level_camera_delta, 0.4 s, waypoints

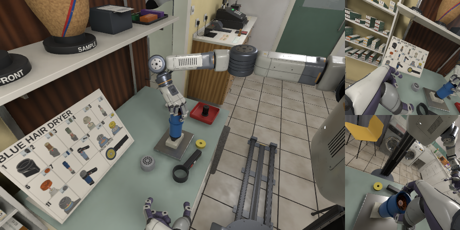R 33 499 601, 0 100 0, 68 0 -73, 50, tips 15 15 124, 25 80 125, 6 80 125, -10 41 63, -21 39 57. L 3 456 200, 9 50 86, 99 0 -10, 52, tips 15 -1 124, 15 -92 125, 6 -43 75, -10 -40 66, -22 -39 59. Base. Camera 688, 2 64 77, 100 -3 0

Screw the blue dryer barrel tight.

R501500501500539500485t504536490i497480497m499481495r500500495l500501497 L500500500500500500501t500500500m499500499r500499499l500500500 B500500500
